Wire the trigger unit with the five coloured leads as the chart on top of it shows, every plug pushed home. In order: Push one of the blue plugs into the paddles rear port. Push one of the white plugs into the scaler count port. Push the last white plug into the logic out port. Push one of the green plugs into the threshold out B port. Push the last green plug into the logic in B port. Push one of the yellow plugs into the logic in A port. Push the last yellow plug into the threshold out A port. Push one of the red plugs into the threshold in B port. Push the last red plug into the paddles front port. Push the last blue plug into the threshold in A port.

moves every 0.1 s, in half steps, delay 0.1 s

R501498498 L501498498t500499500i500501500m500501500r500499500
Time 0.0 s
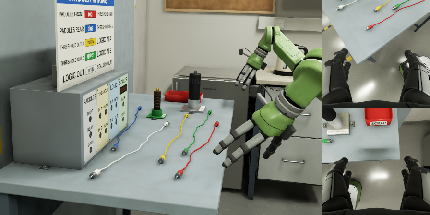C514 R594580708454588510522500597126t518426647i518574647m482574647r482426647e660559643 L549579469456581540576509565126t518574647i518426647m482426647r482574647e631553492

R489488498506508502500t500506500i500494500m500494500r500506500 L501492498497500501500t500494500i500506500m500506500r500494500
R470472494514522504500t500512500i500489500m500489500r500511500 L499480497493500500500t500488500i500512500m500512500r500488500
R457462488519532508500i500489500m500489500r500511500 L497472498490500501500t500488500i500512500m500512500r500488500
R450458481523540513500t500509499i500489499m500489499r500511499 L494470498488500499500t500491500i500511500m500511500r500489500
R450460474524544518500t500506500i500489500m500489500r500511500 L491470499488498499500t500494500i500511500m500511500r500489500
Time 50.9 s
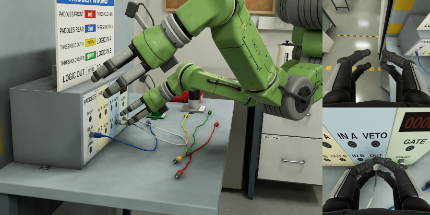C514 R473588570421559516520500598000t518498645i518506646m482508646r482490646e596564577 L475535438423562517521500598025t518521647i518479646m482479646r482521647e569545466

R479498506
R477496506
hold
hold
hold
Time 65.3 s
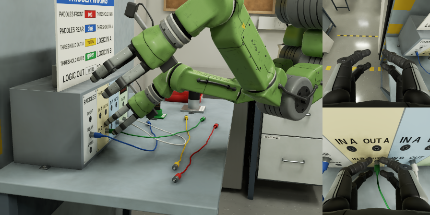C514 R465588545425565516520500598016t518484647i518516647m482518646r482482646e582558567 L474536438423562517521500598025t518521647i518479646m482479646r482521647e569545466

Rm500498500r500501500
hold
hold
R520480499 L501506534499510502500
R537462503 L499516567499522502500
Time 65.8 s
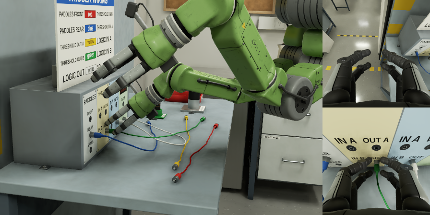C514 R466588545425565516520500598017t518483647i518517647m482517647r482483646e582558567 L474536439423562517521500598025t518521647i518479646m482479646r482521647e569545466

R539456531 L498522593500532500500
R532464564 L499524603500534500500
R521470591 L498526607500536500500
R515474601t500497500i500503500m500503500r500497500 L498528607500538500500
R512476604502500501500t500496500i500504500m500504500r500496500 L497526606502538501500
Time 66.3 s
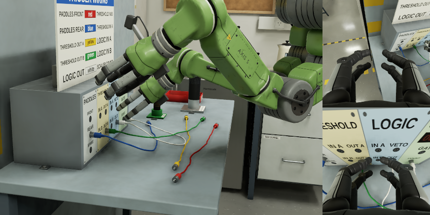C514 R474578559425565515520500598017t518483647i518517647m482517647r482483646e590558573 L473542464431562538548501587025t518521647i518479646m482479646r482521647e571548472

R513472603 L498528604503536499500
R515468604 L502528605501536498500e493512514
R518466603 L508528604500536500500e492512516
R519464601501502503500 L512526604502536501500e496512517
R520462600 L518526603502534501500e499508519
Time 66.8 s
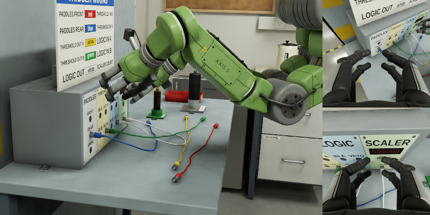C514 R477571586425564515520500598025t518479647i518521647m482521647r482479646e596558579 L473550492447562558574500567025t518521647i518479646m482479646r482521647e570550476

R520460600 L525528603500532500500e504510519
R520460600 L531528602500530500500e507512519
R520460600 L537528599500528500500e511512519
R521460598 L542526595502528501500e514512519
R522458596 L546526593503526499500e518512517
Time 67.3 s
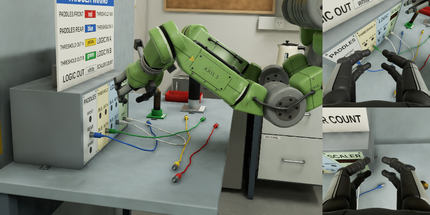C514 R481561612424563516520500598025t518479647i518521647m482521647r482479646e596555583 L481558520465562570590501544025t518521647i518479646m482479646r482521647e571553481

R524458598502500501500 L552528592501524498500e519514515
R528458595 L556526590500524500500e522514514
R533460594 L557526588502524501500e520514513
R540458591 L557526588502522501500e516512508
R549460588501502503500 L556528590501520498500e513512509
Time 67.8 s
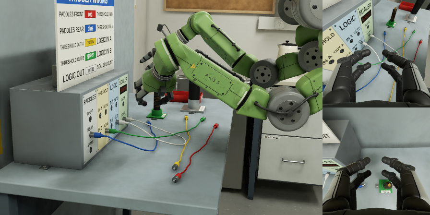C514 R488550638424563516520500598025t518479647i518521647m482521647r482479646e592551591 L495565544481561577597500524025t518521647i518479646m482479646r482521647e576557485

R559462580 L556526590501520498500e508510510
R568464574 L556526590500520500500e505510511
R577464565 L556526590502518501500e502510511
R585470556e519490522 L553526590502516501500e497510515
R588472549 L553528590500514500500e495512518
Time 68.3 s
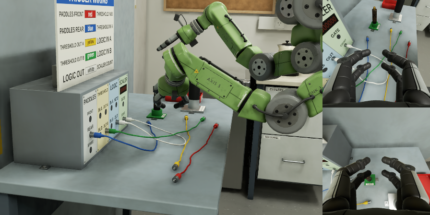C514 R505541658423562516520500598025t518479647i518521647m482521647r482479646e593546599 L509573569494561579600500507025t518521647i518479646m482479646r482521647e579559488

R584474544e519496522 L553526590501514498500e495506511
R568478535500500500500 L551526589503512499500
R550484526 L549526593502510501500
R526492512e504500512 L549528593500510500500e493500517
R509496501 L550528591500508500500
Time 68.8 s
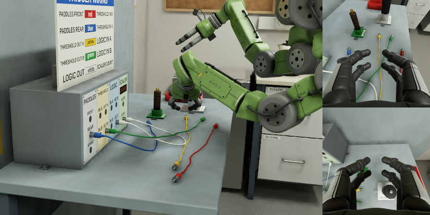C514 R523536668423562516520500598025t518479647i518521647m482521647r482479646e598544603 L523580594503561579600500496025t518521647i518479646m482479646r482521647e577561494

L548526590502508501500
L547524591503508499500
L548526590503508499500
L546524586500508500500
L537520568500506500500
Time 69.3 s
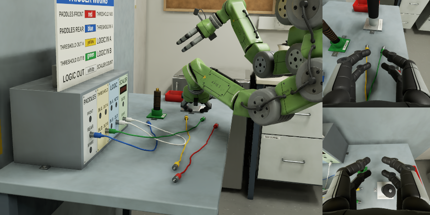C514 R523536668423562516521500598025t518479647i518521647m482521647r482479646e598545604 L536588618510561579599500487025t518521647i518479646m482479646r482521647e574560505

L526512548502504501500
L513506523
R502496497
Le495512504
hold
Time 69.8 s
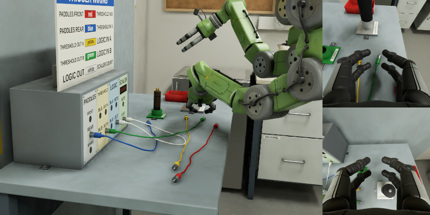C514 R523535668423562516521500598025t518479647i518521647m482521647r482479646e598545604 L541591628512561578599500485025t518521647i518479646m482479646r482521647e572559512

hold
hold
hold
hold
R502498494 L501498496
hold
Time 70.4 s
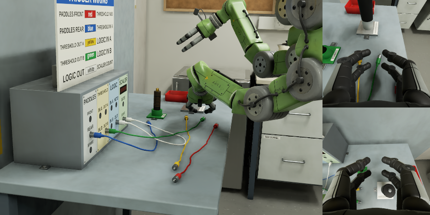C514 R523535669423562516521500598025t518479647i518521647m482521647r482479646e598545604 L540590628512561578599500485025t518521647i518479646m482479646r482521647e572560512

R502498494 L501498496
hold
hold
R501498498 L505516503500502500500
L509530508
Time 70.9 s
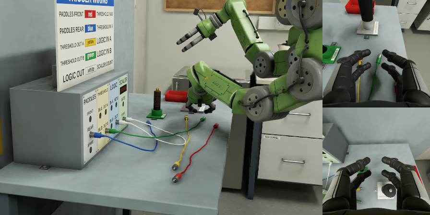C514 R523535668423562516521500598025t518479647i518521647m482521647r482479646e598545604 L540590627512561579599500485025t518521647i518479646m482479646r482521647e572560512

L509534511501502498500
L508530510
L506528509
L504522508500500500500
L503514502
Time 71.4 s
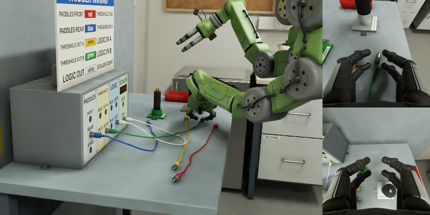C514 R523536668423562516521500598025t518479647i518521647m482521647r482479646e598545604 L542599630513560579599500483025t518521647i518479646m482479646r482521647e572561514

hold
Lm500499501
Lt500497500i500503500m500501501r500498500
Lt500494500i500505500m500504501r500496500
hold
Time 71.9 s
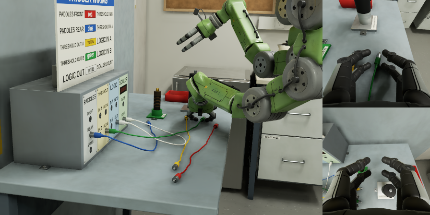C514 R523535668423562516521500598025t518479647i518521647m482521647r482479646e598545604 L542600631513560579599500483023t518520647i518480646m482480646r482520646e572561514

Lt500494500i500505500m500505500r500496500
L504506498t500494500i500505500m500506500r500496500
Lt500494500i500505500r500496500
Lt500494500i500505500m500506500r500496500
Lt500494500i500505500m500506500r500496500
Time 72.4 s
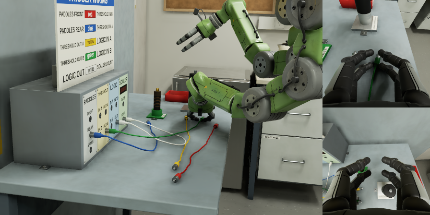C514 R523535668423562516521500598025t518479647i518521647m482521647r482479646e598545604 L542600631513560579599500484006t518510647i518487647m482484647r482514646e572561514

Lt500495500i500505500m500506500r500496500
Li500505500m500507499r500495500
Li500505500m500502499r500501500
Lt500490495i500513494m500515493r500487494
Lt500486492i500519489m500522489r500481490
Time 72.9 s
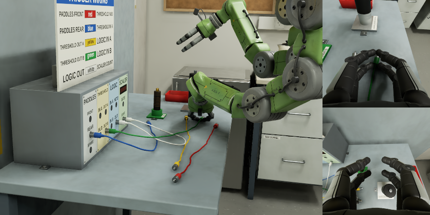C514 R523535668423562516521500598025t518479647i518521647m482521647r482479646e598545604 L542600631513560579599500484000t518506647i518492647m482487647r482512647e572561514

Lt500493496i500508495m500511496r500491496
Lt500493497i500508496m500509497r500493497
L502500494t500492497i500510496m500510497r500491497
L499480490498498499500t500491496i500512495m500512496r500490496
L493460481500492500500i500513494m500513495r500488495
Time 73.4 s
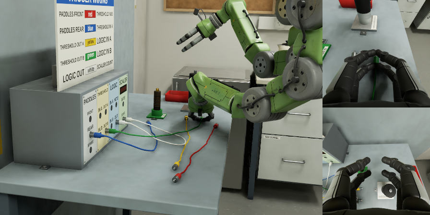C514 R523535668423562516521500598025t518479647i518521647m482521647r482479646e598545604 L542600631513561578599500483000t518504646i518492646m482491646r482509646e572561514

L479460470500482500500t500490495i500515493m500514494r500487494
L469482456500472500500t500489494i500516492m500515493r500485493
L462492448500466500500t500488494i500517491m500516492r500484492
L457496445500462500500i500519491m500517492r500483492
L453492445500462500500t500487493i500520490m500519491r500482491
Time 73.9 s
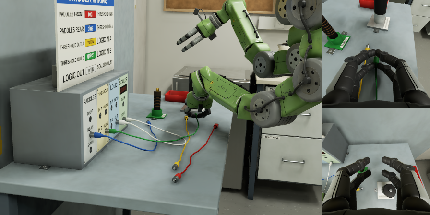C514 R523535668423562516520500598025t518479647i518521647m482521647r482479646e598545604 L534594621496561579600499505000t518503646i518493646m482491646r482509646e575562506

L448488441500462500500t500486492i500521489m500520489r500480490
L446482437502462501500t500485492i500522488m500521489r500479489
L443480433502462501500t500484491i500523487m500522488r500478488
L440476431499462502500i500524486m500523487r500477488
L437474429499462502500t500483491i500525486m500525487r500476487
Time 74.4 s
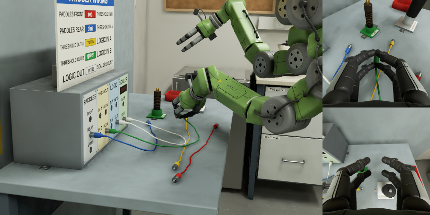C514 R523535668423562516520500598025t518479647i518521647m482521647r482479646e598545604 L519590605470561574592499539000t518503646i518493646m482491646r482509646e581563496

L435472428500464500500t500482490i500526485m500526486r500475486
L435472428500464500500t500481489i500527484m500527484r500473485
L435472428499462502500i500529483m500528483r500472484
L438474427499460502500t500480488i500530482m500529482r500471483
L441480430500462500500t500479487i500531481m500530481r500470482
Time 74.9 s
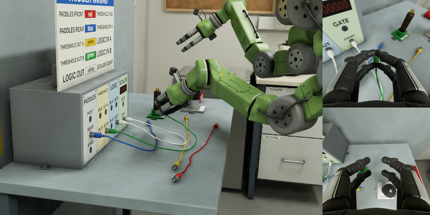C514 R523535668423562516520500598025t518479647i518521647m482521647r482479646e598545604 L501583586447561560574499567000t518503646i518493646m482491646r482510646e583561491

L442484432500462500500i500531480m500531481r500469481
L446492433497462501500t500478486i500532479m500532479r500468480
L451498436497462501500t500477485i500533478m500533478r500467479
L455506441499462502500t500476485i500534477m500534478r500466478
L460516445500462500500t500476484i500535476m500535476r500465477
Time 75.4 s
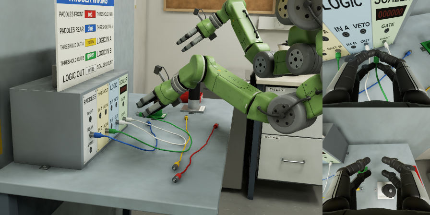C514 R523535668423562516521500598025t518479647i518521647m482521647r482479646e598545604 L486581568431561538548499588000t518502646i518493646m482491646r482510646e582560490

L465522448500464500500t500475484i500536475r500464476
L466526453499466502500t500474483i500537474m500537474r500463475
L464526471499476502500t500474482i500538473m500538473r500462474
L467522488500488500500t500473482i500539472m500538472r500461473
L481514497t500473481i500540471m500539471r500461472
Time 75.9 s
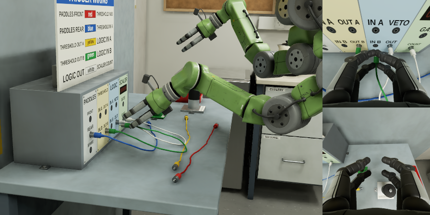C514 R523535668423562516521500598025t518479647i518521647m482521647r482479646e598545604 L476587557423561518523500597000t518502646i518493646m482491646r482509646e580561492

L494504498500498500500t500472480i500541469m500540470r500460470
Lt500471479i500541468m500541469r500459469
Li500542467m500542467r500458468
Lt500470478i500543466m500542466r500457467
Lt500469477i500544465m500543465r500457466
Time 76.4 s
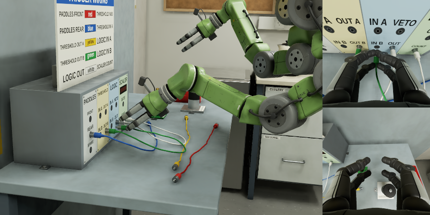C514 R523535668423562516521500598025t518479647i518521647m482521647r482479646e598545604 L474588557423561517521500598000t518502645i518493646m482491646r482509646e578562494

Li500544464m500544464r500456465
Lt500468476i500545463m500545463r500455464
Lt500468475i500546461m500545462r500455462
L497498501499496502500t500467474i500546460m500546460r500454461
L493496503499492502500
L491496503m500546461
L489496502t500468475
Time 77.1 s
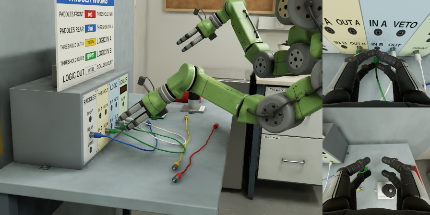C514 R523535668423562516521500598025t518479647i518521647m482521647r482479646e598545604 L473588558422561514518500598000t518502645i518493646m482491646r482509646e577561495

L489498502
L490498501
L490498501
L487498501
L483498501
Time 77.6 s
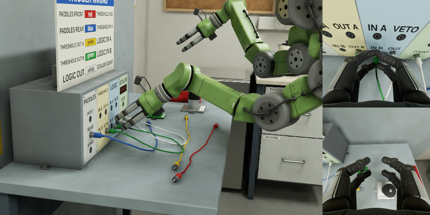C514 R523535668423562516521500598025t518479647i518521647m482521647r482479646e598545604 L470588558422561514518500598000t518502645i518493646m482491646r482509646e575561497

L480500501
L477498502
L477498502
L483498501r500454462
hold
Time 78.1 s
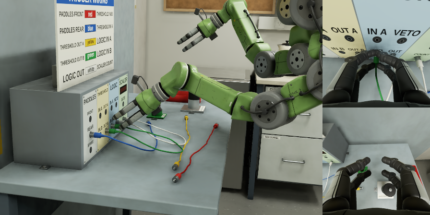C514 R524535668423562516521500598025t518479647i518521647m482521647r482479646e598545604 L469588559422562514518501598000t518502645i518493646m482491646r482509646e573560498

hold
hold
L493500500
L499500497i500546461m500546462r500455463
L502500497t500477484i500536474m500536474r500464475
Lt500498496i500512492m500513492r500486492
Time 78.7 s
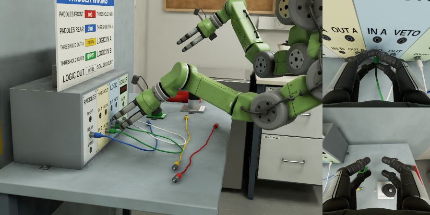C514 R523535668423562516521500598025t518479647i518521647m482521647r482479646e598545604 L469588559422561514518500598000t518502645i518493646m482491646r482509646e573561498

Lt500513501i500493500m500494500r500505500
Lt500514502i500490501m500491501r500508501
Lm500490501r500510501
Lt500505501m500493501
Lm500498501r500502501
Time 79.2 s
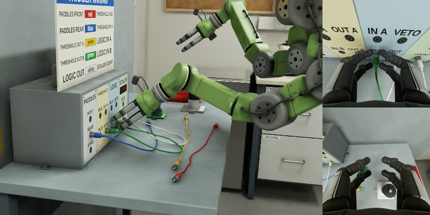C514 R523535668423562516521500598025t518479647i518521647m482521647r482479646e598545604 L468588559422561514518500598015t518516647i518485646m482483646r482517646e574561498

Lm500501500
hold
Lr500499500e495510504
L501498498
hold
L504496498
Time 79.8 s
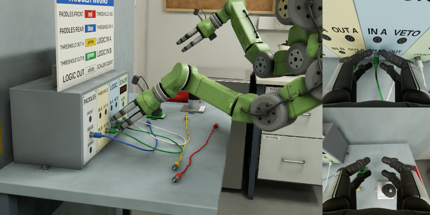C514 R523535668423562516521500598025t518479647i518521647m482521647r482479646e598545604 L468588559422561514518500598016t518516647i518484646m482483647r482517647e574561498

L521480494
L538466497500504500500
L548466515500514500500
L549476538500524500500
L544488553500532500500
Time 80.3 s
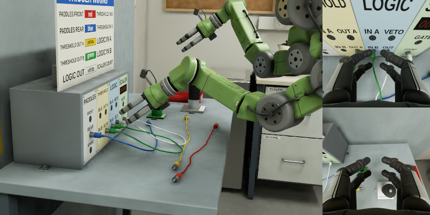C514 R523535668423562516520500598025t518479647i518521647m482521647r482479646e598545604 L476582561423561519524500597017t518516647i518484646m482483647r482517647e577561495

L540496563500536500500t500503500i500497500m500498500r500502500
L539500564503536499500t500505500i500495500m500496500r500504500
L542504564503538499500t500504500
L546506562500538500500
L548508561500538500500i500499500
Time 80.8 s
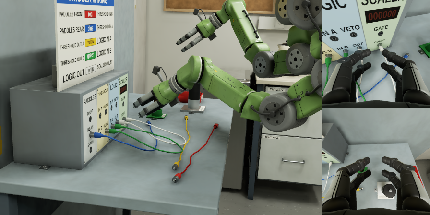C514 R523536668423562516521500598025t518479647i518521647m482521647r482479646e598545604 L487582579433561543554500584025t518521647i518480646m482480647r482521647e579561495

L550508562503538499500
L550510562503538499500
L550510562500538500500
L551512560500538500500
L551512560501538498500
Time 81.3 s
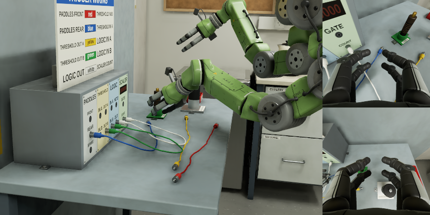C514 R523535668423562516521500598025t518479647i518521647m482521647r482479646e598545604 L500585596451561562579501562026t518521647i518479647m482479647r482521647e578561497

L551512560501538498500
L548510561503538499500
L548508561502538501500
L548510561500538500500
L547508563501538498500
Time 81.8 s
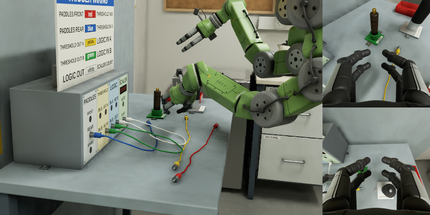C514 R523535668423562516521500598025t518479647i518521647m482521647r482479646e598545604 L514588614474560576595501532026t518521647i518479647m482479647r482521647e575561503

L546508562501538498500
L542506557500536500500
L533504544500528500500
L525502531501520498500
L514500514
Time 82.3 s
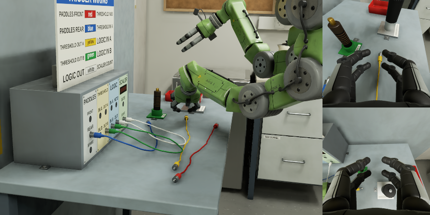C514 R523536668423562516521500598025t518479647i518521647m482521647r482479646e598545604 L524590629498560580600500503026t518521647i518479647m482479647r482521647e569558514

L507498504500504500500
hold
L502498497
hold
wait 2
L505514503
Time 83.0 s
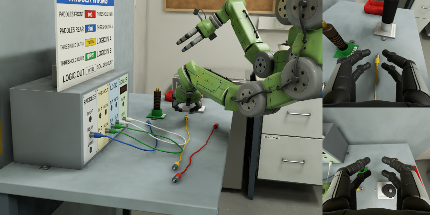C514 R523535668423562516521500598025t518479647i518521647m482521647r482479646e598545604 L526590630501560580600500499026t518521647i518479647m482479647r482521647e568557516

L507530507502500501500
L508534510
L505530511
L503526509
L500524507
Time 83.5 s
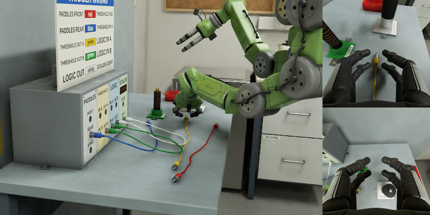C514 R523535668423562516521500598025t518479647i518521647m482521647r482479646e598545604 L527597633501560580600500499026t518521647i518479647m482479647r482521647e568559517

L501514503
hold
hold
Lt500497500i500503500m500503500r500497500
Lt500495500i500505500m500505500r500495500
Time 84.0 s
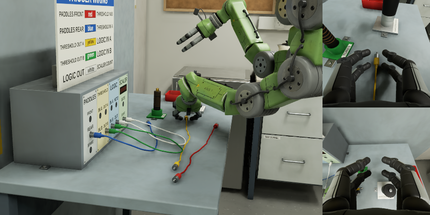C514 R523535668423562516521500598025t518479647i518521647m482521647r482479646e598545604 L527600634501560580600500499026t518521647i518479647m482479646r482521647e567559518

Lt500495500
Lt500495500i500505500m500505500r500494500
Lt500495500i500505500m500505500r500494500
Lt500495500i500505500m500505500r500494500
Lt500495500i500505500m500505500r500494500
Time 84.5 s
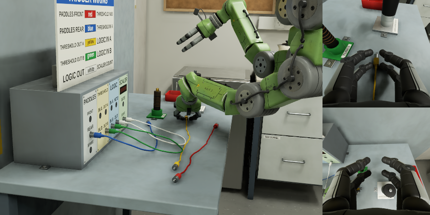C514 R523535668423562516521500598025t518479647i518521647m482521647r482479646e598545604 L527600634501560580600500499011t518513647i518486647m482485647r482517647e567559518

Lt500495500i500505500m500505500r500493499
Lt500495500i500505500m500501500r500496499
Lt500495500i500505500r500498499
Li500505500
Lt500496498i500506497m500509497r500490497
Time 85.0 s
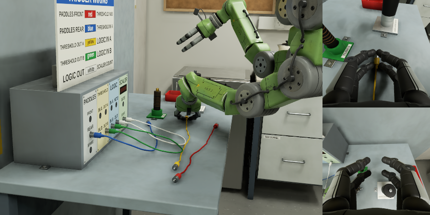C514 R523535668423562516521500598025t518479647i518521647m482521647r482479646e598545604 L527600634501560580600500499000t518506647i518492647m482488647r482515647e567559518

Lt500485491i500522487m500525487r500474487
Lt500490494i500515492m500518492r500481492
Lt500497498i500504498m500505498r500494498
Lt500494498i500508497m500509497r500490497
L501490496t500493497i500510496m500510496r500489496
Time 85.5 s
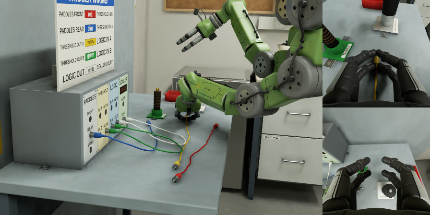C514 R523535668423562516521500598025t518479647i518521647m482521647r482479646e598545604 L527600634501560580600500499000t518505646i518494646m482492646r482511646e567559518

L498466489500498500500t500492496i500512494m500512495r500487495
L490440479500492500500t500491496i500513494m500513494r500486494
L477430463500486500500t500490495i500514493m500515493r500485493
L464424452500480500500i500515493m500516493r500484493
L459420446500474500500t500489495i500517492m500517492r500482492
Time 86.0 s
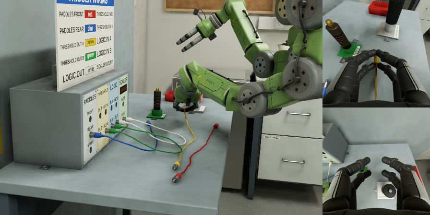C514 R523535668423562516520500598025t518479647i518521647m482521647r482479646e598545604 L523588629495560580600500507000t518505646i518494646m482492646r482510646e569558515

L457416445500472500500t500488494i500518491m500518491r500481491
L456418447500472500500t500487493i500519490m500520490r500480490
L456418447500474500500t500486493i500520489m500521489r500479489
L456424447500474500500t500485492i500521488m500522488r500477488
L458438443500470500500i500523487m500523487r500476487
